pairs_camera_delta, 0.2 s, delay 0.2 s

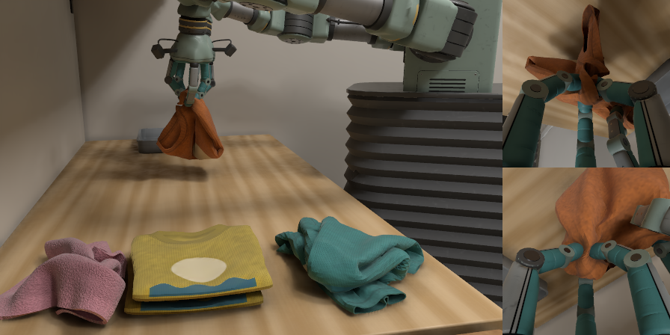R -142 -172 1138, -10 99 3, -78 -6 -62, 6, tips 0 -12 144, 9 5 144, -9 4 144. L -141 -152 1058, -11 91 41, -97 -19 17, 6, tips 0 11 143, 11 -3 143, -9 -7 143. Base. Camera 289, 0 -97 -24

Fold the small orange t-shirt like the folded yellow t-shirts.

R: position x=+10 y=+12 z=+4 rotation rx=-0.5 ry=-0.2 rz=+0.9 grip=-6 thumb thumb_x=+0 thumb_y=+10 thumb_z=-5 index index_x=-13 index_y=-8 index_z=-9 middle middle_x=+13 middle_y=-7 middle_z=-8 | L: position x=+10 y=+12 z=+2 rotation rx=+0.0 ry=-0.1 rz=+0.4 grip=+14 thumb thumb_x=+0 thumb_y=-21 thumb_z=-14 index index_x=-30 index_y=+14 index_z=-25 middle middle_x=+27 middle_y=+18 middle_z=-25 | base forward=+0 left=+0 turn_left=+0.0
